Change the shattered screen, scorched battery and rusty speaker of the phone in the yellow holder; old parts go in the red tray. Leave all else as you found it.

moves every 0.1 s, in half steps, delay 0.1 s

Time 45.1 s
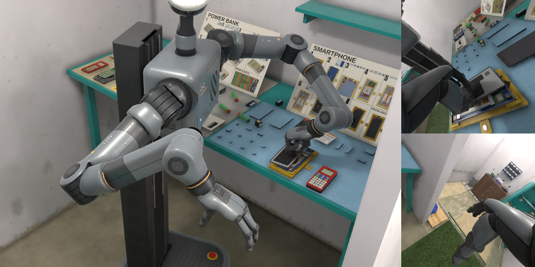C535 R517690434500600500594500466096t517487622i529606623m506607625r482607621e425691475 L591742579500600500586501448004t518468621i525438622m506456566r487459559e585668642

Lm500500502
L496498507
hold
Lt500499500
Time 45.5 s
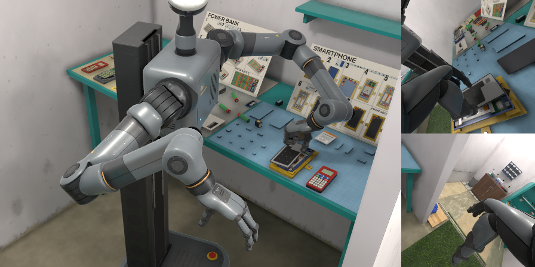C535 R517690434500600500594500466096t517487622i529606623m506607625r482607621e425691475 L591738583500600500586500448028t517484623i526424625m506456574r487460566e585666645

L487500502498496496500t500504501i501495500
L474500505494490494500t500508501i501492500
L472504509494488494500t500507500
L475510506496490495500
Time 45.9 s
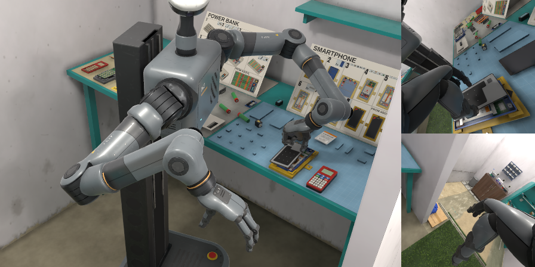C535 R517690434500600500594500466096t517487622i529606623m506607625r482607621e425691475 L589737583502600498587498451034t517488624i527419625m506456574r487460566e584665648

L485510502497494498500
hold
hold
hold
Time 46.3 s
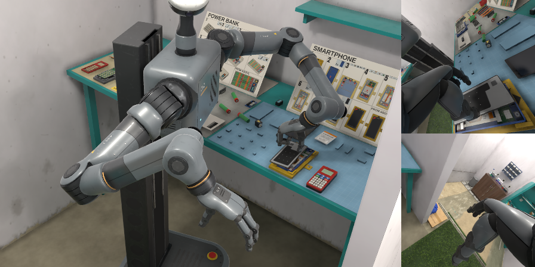C535 R517690434500600500594500466096t517487622i529606623m506607625r482607621e425691475 L586739583504600496590495456039t517492624i527416625m506456574r487460566e583666651

hold
hold
hold
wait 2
L499516497
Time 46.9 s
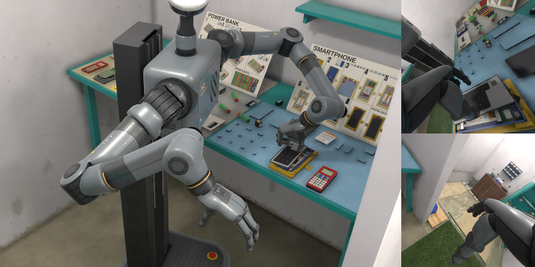C535 R517690434500600500594500466096t517487622i529606623m506607625r482607621e425691475 L586739583504600496590495456039t517492624i527416625m506456574r487460566e583666651

L500528496
L499526497
L498516499501500498500
L497510501
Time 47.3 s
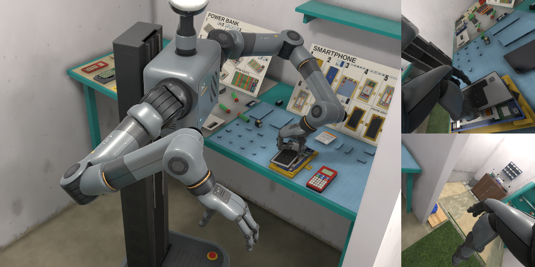C535 R517690434500600500594500466096t517487622i529606623m506607625r482607621e425691475 L586743582504600496590495456039t517492624i527416625m506456574r487460566e583668649

L496508502
hold
R497502501 Li500499500
hold
hold
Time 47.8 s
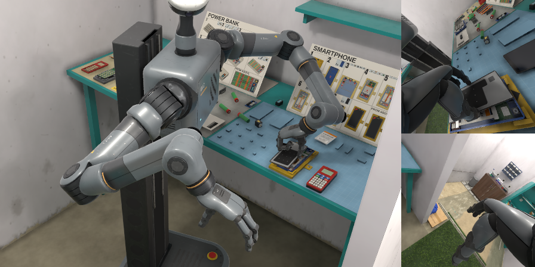C535 R517690434500600500594500466096t517487622i529606623m506607625r482607621e425691475 L586744583504600497589495456040t517492623i527416625m506456574r487460566e583668649

hold
Lt501497500i500502500
Lt500495500i499504500
Li499505500
hold
Lt500496500
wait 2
Lt501496500
Lt501492500i499509499m500500499r500500499
Lt501482498i498519497m500500497r500500497
Lt502475496i498526495
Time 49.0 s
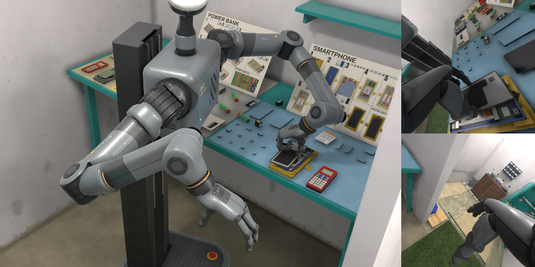C535 R517690434500600500594500466096t517487622i529606623m506607625r482607621e424691475 L586744583505600497589494456034t516488623i527419625m506456574r487459566e583668649

Lm500500497r500500497
Lm500500497r500500497
L498504499m500500497r500500497
Lm500500497r500500497
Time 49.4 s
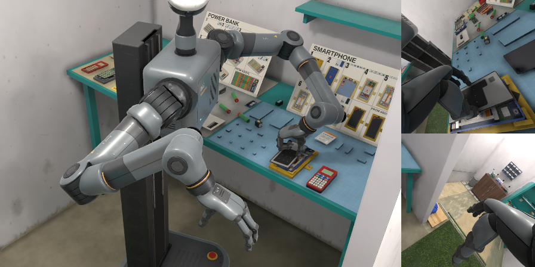C535 R517690434500600500594500466096t517487622i529606623m506607625r482607621e425691475 L586744583505600497590494456034t516488624i527419625m506456569r487459561e583668649

L500502500
L499500502t502476496i498525495m500500497r500499497
L497500501
L497498501t503477497i498523496m500500497
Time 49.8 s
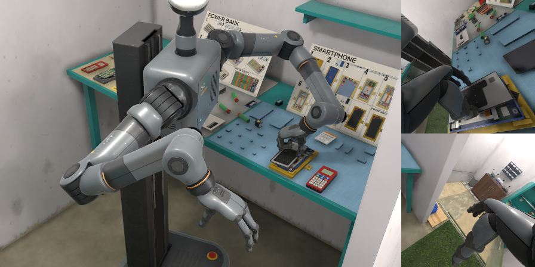C535 R517690434500600500594500466096t517487622i529606623m506607625r482607621e425691475 L586744583505600497590494456034t515488624i527419625m506456566r487459558e583668649

L497496501t503478497i498522496m500499498r500499499
L497494501t503479497i498521496
L497492501t503480497m500499499r500499499
L497490501t503481497i499520496
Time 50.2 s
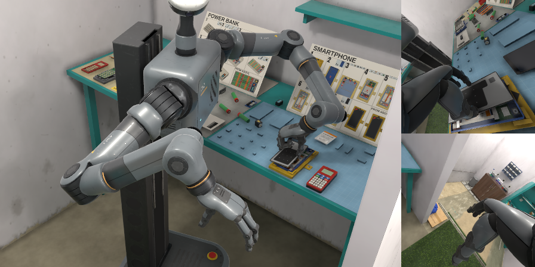C535 R517690434500600500594500466096t517487622i529606623m506607625r482607621e425691475 L586743583504600497589495456035t515488624i527419625m506455564r486458557e583668649

L497484501
L497480501i498519497
hold
L496496500
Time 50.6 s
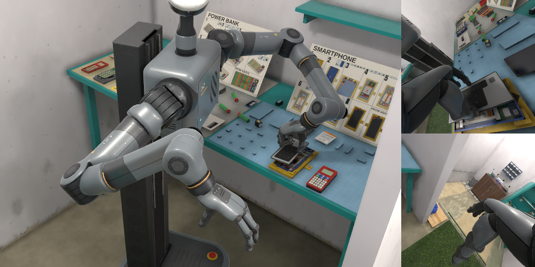C535 R517690434500600500594500466096t517487622i529606623m506607625r482607621e425691475 L586739583505600497589494456035t515489624i527419625m506455563r486457556e583666650

Lt502479497i498521496
hold
Lt502478497i498522496
Lt503478497
hold
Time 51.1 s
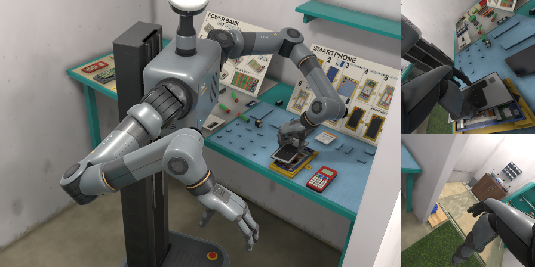C535 R517690434500600500594500466096t517487622i529606623m506607625r482607621e424691475 L586739583505600497589494456035t515488623i527419625m506455563r486457556e583666650

hold
L499494518
L500488539502502501500
L501492568
L503498593502502501500
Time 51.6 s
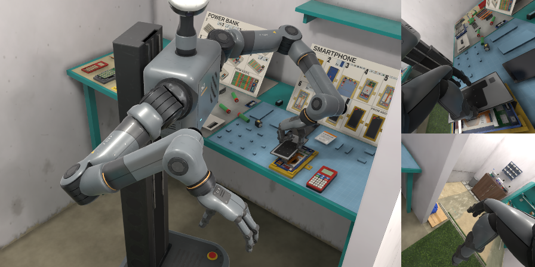C535 R517690433500600500594500466096t517487622i529606623m506607625r482607621e424691475 L587737591504600497589495455035t515488623i527419625m506455563r486457556e580663657

L505500608502502504500
L506502615502502504500
L505502617503504502500
L503500616503504502500
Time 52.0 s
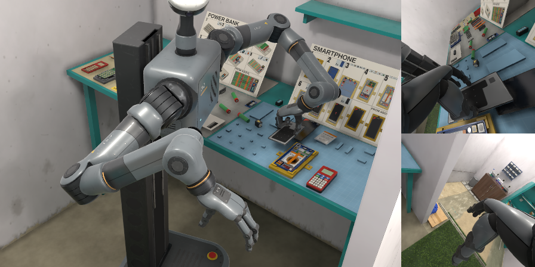C535 R517690434500600500594500466096t517487622i529606623m506607625r482607621e425691475 L588737615502600498588497453035t515488623i527419625m506455563r486457556e570657672

L503500616503504502500
L504502614503502502500
L504516603503502502500
L503530581503502502500
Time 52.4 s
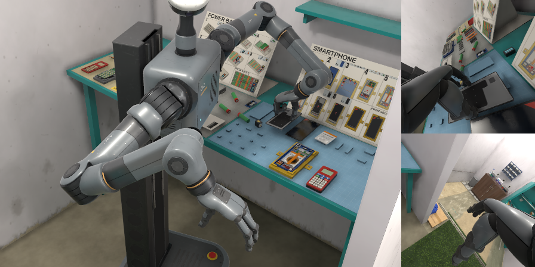C535 R517690434500600500594500466096t517487622i529606623m506607625r482607621e425691475 L589737637501600500587499451035t515488623i527419625m506455563r486457556e560652681

L502538548
L499540518
L496530502
L497516498e524512484
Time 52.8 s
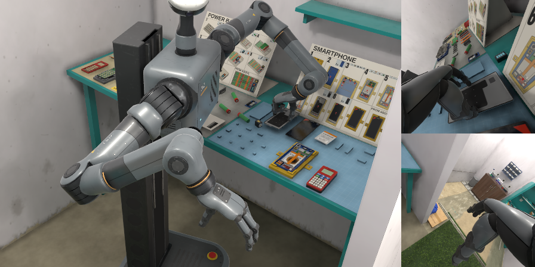C535 R517690434500600500594500466096t517487622i529606623m506607625r482607621e425691475 L589746646500600501587501450035t515488623i527419625m506455563r486457556e557652683

L498508499
hold
L496504500
hold
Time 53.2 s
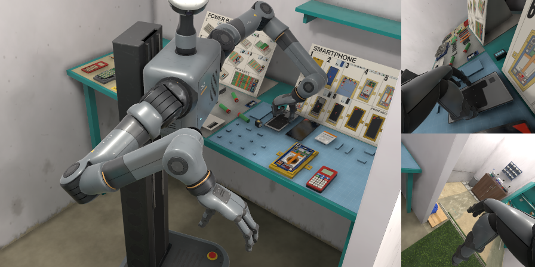C535 R517690434500600500594500466096t517487622i529606623m506607625r482607621e424690475 L589747645500600501587500450035t515488623i527419625m506455563r486457556e558653682

L497502501
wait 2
Lt503481498i499519497m500500501r500500501
Lt502492500i499508499m500501505r500501504
Lt502504500i501496500m500500506r500502508
Lt502508500i501492500m500501508r500500507
Lt502509500i501491500m500501507r500501505
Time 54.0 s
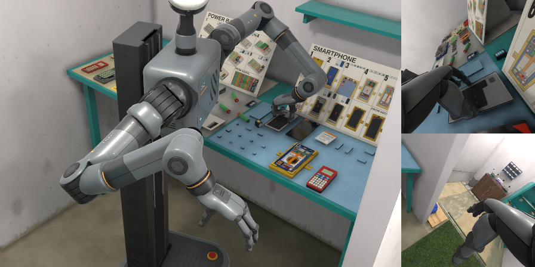C535 R517690434500600500594500466096t517487622i529606623m506607625r482607621e424690475 L589747645500600501587500450036t516489624i527418625m506455569r487459562e558653682

Lt501509500i501493500r500501503
Lt500506500i500498500
hold
Lt500501500i500501500
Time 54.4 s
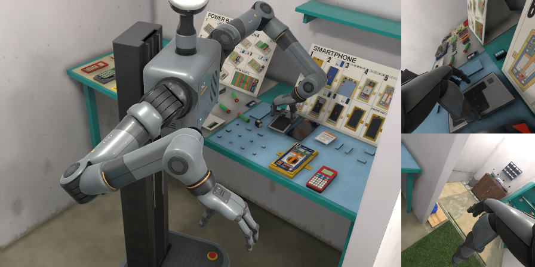C535 R517690434500600500594500466096t517487622i529606623m506607625r482607621e424690475 L589747645500600501587500450049t517499624i527410625m506457574r487460566e558653682

L496496500t500497500
L497490501
L497486501t500497500
L498482499
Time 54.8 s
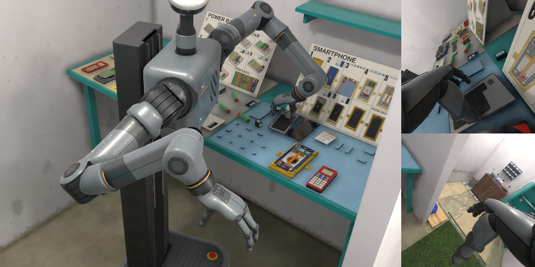C535 R517690434500600500594500466096t517487622i529606623m506607625r482607621e424690475 L589746645500600501587500450048t517498624i527411625m506457575r487460566e558652683

L498478499
L497480501
hold
hold
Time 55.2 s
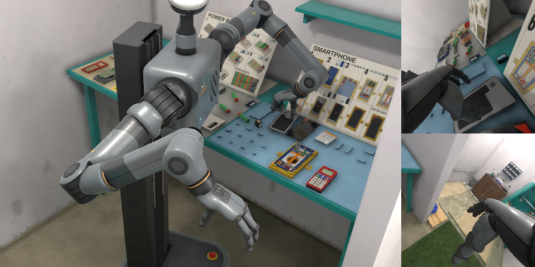C535 R517690434500600500594500466096t517487622i529606623m506607625r482607621e424690475 L589742645500600501587500450046t517497624i527411625m506457575r487460566e556650683

hold
Li500499500
Lt500504500i501495500
Lt500510500i501490500
Lt500514499i501488499
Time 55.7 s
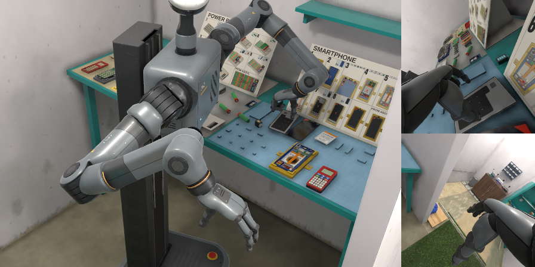C535 R517690434500600500594500466096t517487622i529606623m506607625r482607621e424690475 L589742645500600501587500450050t517499624i528407625m506457575r487460566e556650683

Lt500512498i501490498
hold
hold
Li500499500
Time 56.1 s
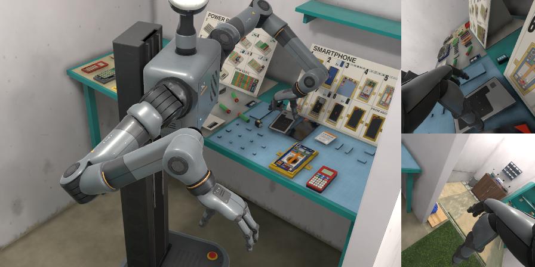C535 R517690434500600500594500466096t517487622i529606623m506607625r482607621e424690475 L589742645500600501587500450070t517513622i529395623m506457575r487460566e556650683

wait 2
L502500478500518500500t500495502i499511502
L505500452500538500500t500489502i498516500
L508500432500552500500t500489501i499514498
L510500425500558500500t500489500i499511492
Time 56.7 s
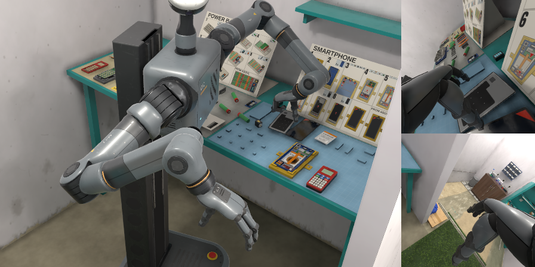C535 R517689434500600500594500466096t517487622i529606623m506607625r482607621e424690475 L590742641500600501579501439060t517508623i528406625m506457575r487460566e560652681

L511500420500560500500t500491496i499511486
L510500422500560500500t500488489i499511488
L508502424498562499500t500488485i499510493e554518432
L510502422498562499500t500490488i499510498
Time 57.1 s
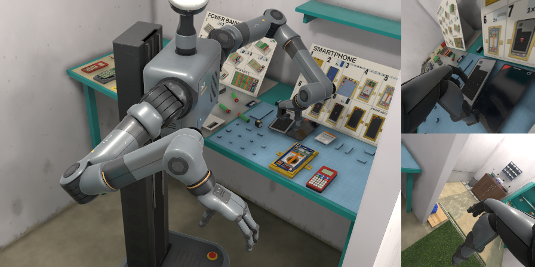C535 R517690434500600500594500466096t517487622i529606623m506607625r482607621e424690475 L593741624500600501545501411037t517493619i527422611m506457575r487460566e570657672

L511500420500562500500t500490494i499510499
L510500422500560500500t500490498i499512499
L510502422498560499500t500489500i499505500
L511502423498560499500t500492500i499505500
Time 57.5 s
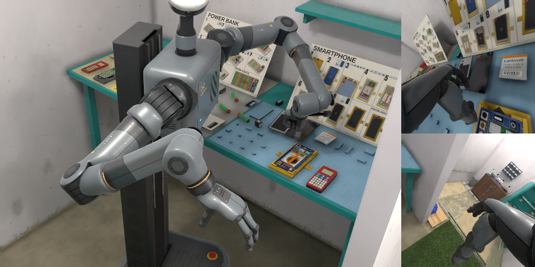C535 R517690434500600500594500466096t517487622i529606623m506607625r482607621e425691475 L596742605500600501495501400014t517477608i525437609m506457575r487460566e581659656

L511502423498562499500t500493500i500504500
L509504426500558500500t500493500
L504516446500542500500t500503499i500502499
L501528471498524499500t501499498i500507497m500500498r500500498
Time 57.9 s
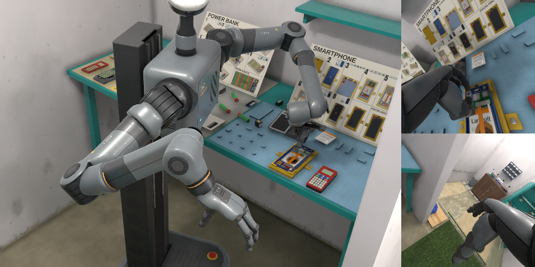C535 R517690434500600500594500466096t517487622i529606623m506607625r482607621e425691475 L599742588500600501453501412002t517468608i525441609m506457575r487460566e585660645

L499522490498510499500t500499500i500501500m500499500r500500501
Li500499501r500500501
Lt499497501
Lt501497498i500503498m500500499r500500499
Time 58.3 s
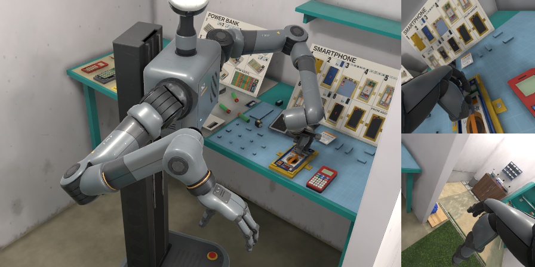C535 R517690434500600500594500466096t517487622i529606623m506607625r482607621e425691475 L599746586500600500446500416002t517468608i525444608m506456574r487460567e585661644

Lt500498499i500499500m500500501r500499500
Lt500499500r500500501
Lr500500501
hold
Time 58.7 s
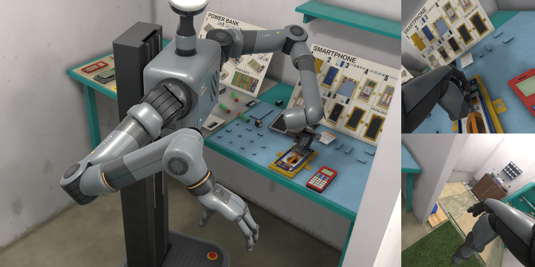C535 R517690434500600500594500466096t517487622i529606623m506607625r482607621e425691475 L599746586500600500447500415000t517465607i525443608m506456575r487459567e585661644

hold
L497502501
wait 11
L497506501
L497512501
L497514501499500497500
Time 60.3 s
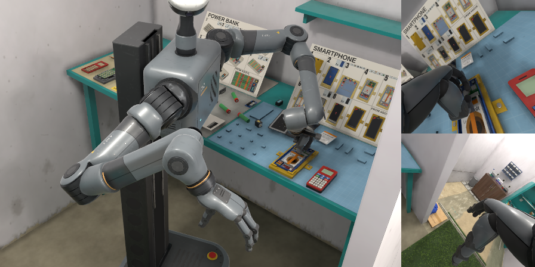C535 R517690434500600500594500466096t517487622i529606623m506607625r482607621e425691475 L599746586500600500447500415000t517465607i525442609m506456575r487460567e585661644

L497512501
L497510501500500500500
L497508501
hold
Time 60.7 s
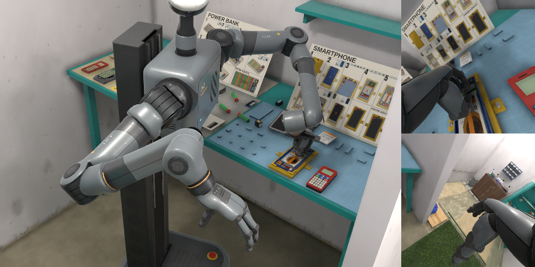C535 R517690434500600500594500466096t517487622i529606623m506607625r482607621e425691475 L600749586501600500447500415000t517465607i525442609m506456575r487460567e585662644

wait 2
Lt500495500i500504500
hold
Lt500501500i500505500
Lt500500499i500501500
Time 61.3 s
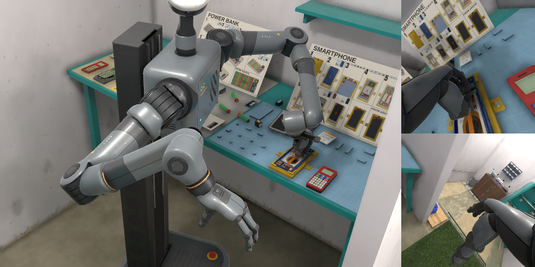C535 R517690434500600500594500466096t517487622i529606623m506607625r482607621e425691475 L599749586501600500447500415000t517464608i525444609m506456575r487460567e585662644

Lt501497498i500502498m500501499r500500499
L497504501t501495498i500502498m500500497r500500497
Li500503498
Lt501495498m500500497r500500497
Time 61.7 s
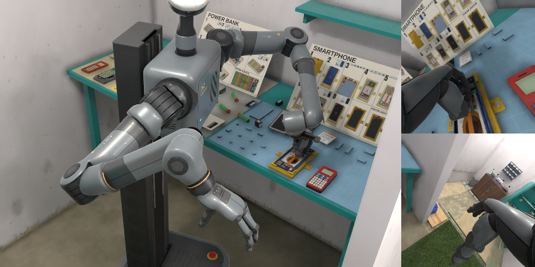C535 R517690434500600500594500466096t517487622i529606623m506607625r482607621e425691475 L599749586500600500447500415000t517464607i525445608m506456574r487460566e585663644

Lm500500497r500500497
L499502502m500500497r500500497
Lm500500497r500500497
L499500502
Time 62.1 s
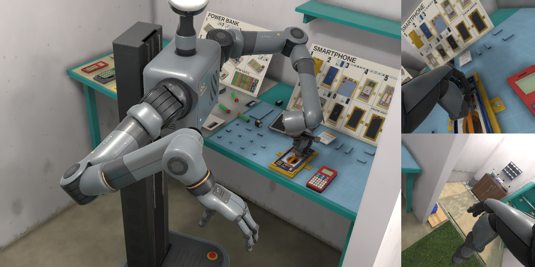C535 R517690434500600500594500466096t517487622i529606623m506607625r482607621e425691475 L599749586500600500447500415000t517464607i525445608m506456570r487460562e585663644

Lt501494498i500504498m500500497r500499498
L499498502
Lt501493497i500505497m500500498r500499498
L499496502t501492496i499506496m500500498r500499498
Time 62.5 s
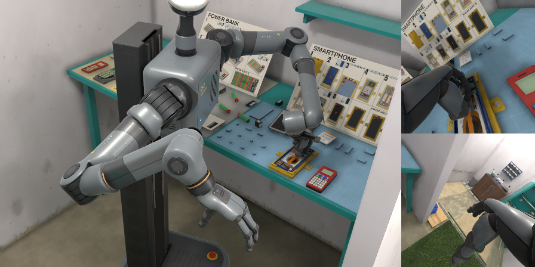C535 R517690434500600500594500466096t517487622i529606623m506607625r482607621e425691475 L599749586500600500447500415000t517464607i525445609m506456567r487459559e585662644

hold
Lt501494498i500505498
L496498502t501497499i500502499r500500501
Lm500500502r500501502
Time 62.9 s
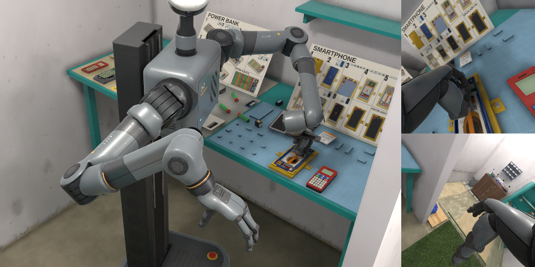C535 R517690434500600500594500466096t517487622i529606623m506607625r482607621e425691475 L600748586500600500447500415000t517463607i525446608m506456565r487458557e585662644

hold
hold
Lm500500502r500500502
L497500501
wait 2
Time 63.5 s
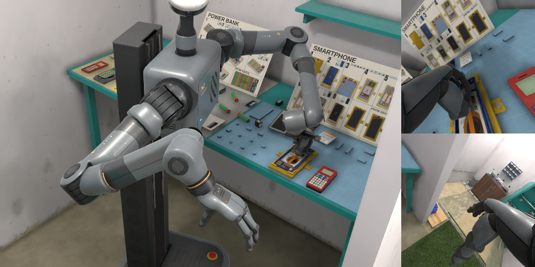C535 R517690434500600500594500466096t517487622i529606623m506607625r482607621e425691475 L600748586500600500447500415000t517463607i525446609m506456568r487459561e585662644

L504480500500504500500
L522464499500514500500
L556472496500532500500
L590490493500550500500
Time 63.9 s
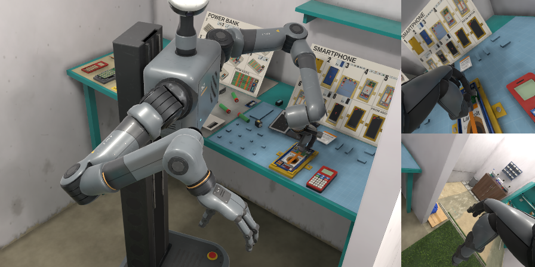C535 R517690434500600500594500466096t517487622i529606623m506607625r482607621e425691475 L603743586500600500440500420000t517463607i525446609m506456568r487459561e585659645

L609500493500560500500
L614504493500562500500
L604514494498558499500
L591526496498550499500
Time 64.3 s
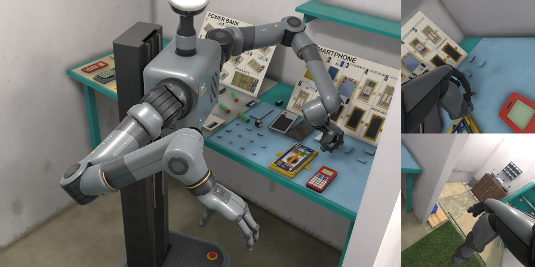C535 R517690434500600500594500466096t517487622i529606623m506607625r482607621e425691475 L627743584500600501412500452000t517463607i525446609m506456568r487459561e583655650

L553540497498532499500
L522544499498514499500
L502534501
L497520501
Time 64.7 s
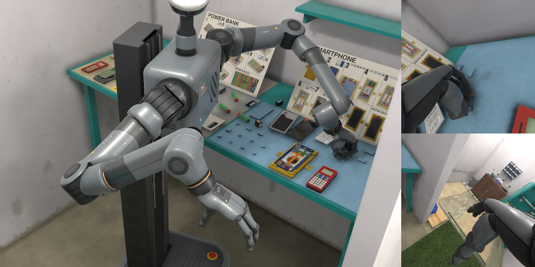C535 R517690434500600500594500466096t517487622i529606623m506607625r482607621e425691475 L637751584499600500405499470000t517463607i525446609m506456568r487459561e583657650

L496510500
L496506500
hold
hold
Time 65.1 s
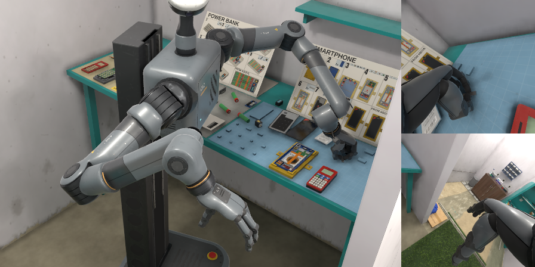C535 R517690434500600500594500466096t517487622i529606623m506607625r482607621e425691475 L637753584500600500405500470000t517463607i525446608m506456568r487459561e583659650

hold
Lt500498499i500502499
Lt501500500i500501500
Lt500501500i500499500
Lt500502500i500498500
Lt500503500i500497500
Lt500504500i500496500
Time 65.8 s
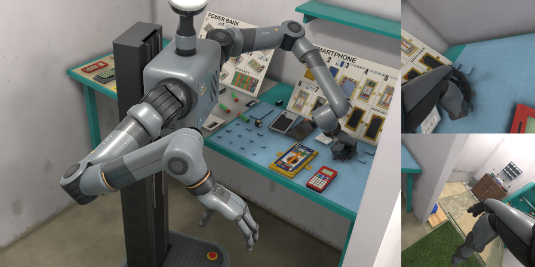C535 R517690434500600500594500466096t517487622i529606623m506607625r482607621e425691475 L637753584500600500405500470000t517464607i525445608m506456568r487459561e583659650

Li500494500m500500501r500500501
Lt500502500m500500503r500501503
Li500498501m500500505r500501504
Lt500501501
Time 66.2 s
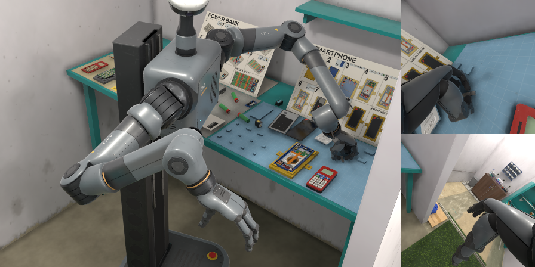C535 R517690434500600500594500466096t517487622i529606623m506607625r482607621e425691475 L637753584500600500405500470004t517468607i525439608m506456570r487459563e583659650

L497498501m500500503r500500502
L497496501m500500502r500500502
L497492501
L497488501
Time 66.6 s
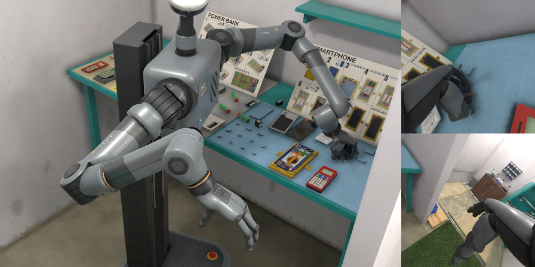C535 R517690434500600500594500466096t517487622i529606623m506607625r482607621e425691475 L637753584500600500405500470005t517469608i525439609m506456574r487460566e583659650

L497486501
L497484501
L497486501
L497492501
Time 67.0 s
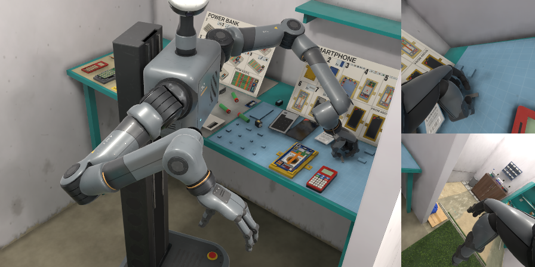C535 R517690434500600500594500466096t517487622i529606623m506607625r482607621e425691475 L637749584500600500405500470005t517469608i525439609m506456575r487460567e583657651

hold
hold
L491478499500498500500t501497500i500503500
L479458497500494500500t501497499i500502499
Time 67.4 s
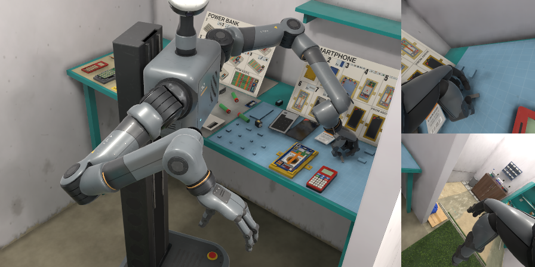C535 R517690434500600500594500466096t517487622i529606623m506607625r482607621e425691475 L637748584500600500405500470004t517468608i525439609m506456575r487460567e583657651

L444462485501480498500t500498500i500502500
L408482475501466498500t500499499i500502499e515498460
L386494464500458500500t500496498i499504498m500500498r500500498
L378502462502454501500t500500499i500501500m500501500r500501500
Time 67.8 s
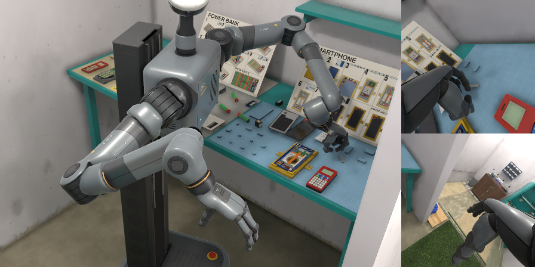C535 R517690434500600500594500466096t517487622i529606623m506607625r482607621e425691475 L623741580501600499412500453000t517465607i525442608m506456575r487460567e583654649

L374502462502452501500t500501501i500499501m500500501r500500501
L374502464500452500500r500500501
L380502468500456500500e512530421
L390506469502460501500e509510415
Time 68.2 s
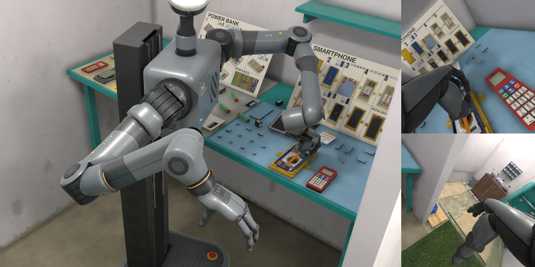C535 R517690434500600500594500466096t517487622i529606623m506607625r482607621e425691475 L597741572501600499433500426000t517465608i525442609m506456575r487460567e587659636

L425518478502472501500e504500428
L461530488502484501500e500498449
L483526497e501502475
hold
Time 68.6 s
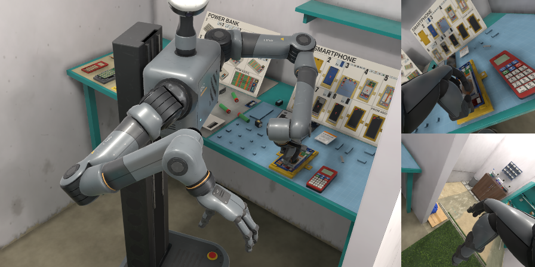C535 R517690433500600500594500466096t517487622i529606623m506607625r482607621e425691475 L584745567501600500447501415000t517466608i525442609m506456575r487460567e588659622

hold
hold
hold
hold
